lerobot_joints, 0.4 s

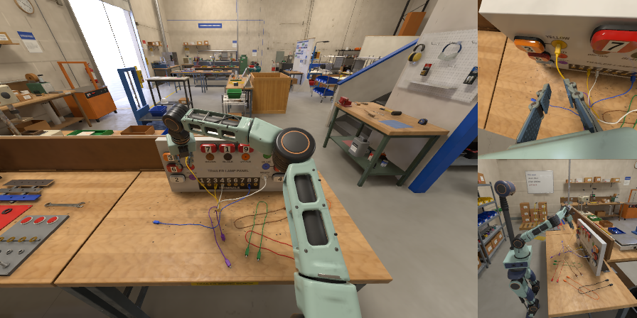R joints 6 61 86 77 -79 74 49, 597 380 306, 39 20 -90, 41 -91 -3, 34. Torso joints 432. Base. Head 0 34. Camera 8 134 727, 83 0 -56, 0 -100 0
{"j1.pos": 5.5, "j2.pos": 60.7, "j3.pos": 86.2, "j4.pos": 76.9, "j5.pos": -79.1, "j6.pos": 74.5, "j7.pos": 49.1, "grip.pos": 25, "t1.pos": 432.2, "forward.pos": 0.0, "left.pos": 0.0, "turn_left.pos": 0.0, "pan.pos": 0.0, "tilt.pos": 34.1}

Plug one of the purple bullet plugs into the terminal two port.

{"j1.pos": 11.2, "j2.pos": 66.8, "j3.pos": 95.5, "j4.pos": 79.4, "j5.pos": -66.4, "j6.pos": 84.2, "j7.pos": 16.0, "grip.pos": 25, "t1.pos": 432.3, "forward.pos": 0.0, "left.pos": 0.0, "turn_left.pos": 0.0, "pan.pos": 0.0, "tilt.pos": 34.1}
